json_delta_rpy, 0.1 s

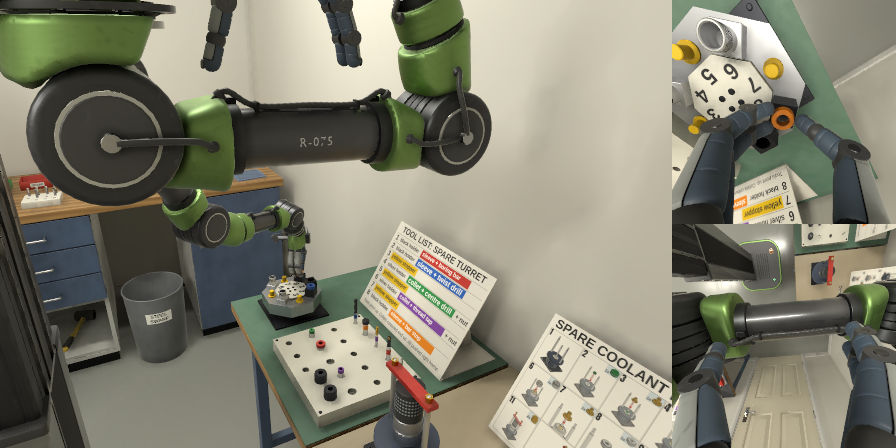R 258 -222 1616, 0 0 -100, 100 0 0, 126, tips 0 -75 146, 12 74 147, -12 74 147. L 563 552 908, 2 -2 -100, 64 77 0, 23, tips 0 21 146, 12 -19 148, -12 -19 146. Base. Camera 85 -691 1639, 41 82 -39, 90 -44 0

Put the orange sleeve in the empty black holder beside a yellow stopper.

{"left": {"grip": 0.23, "index": {"index_x": 0.0, "index_y": -2.6, "index_z": 0.0}}}
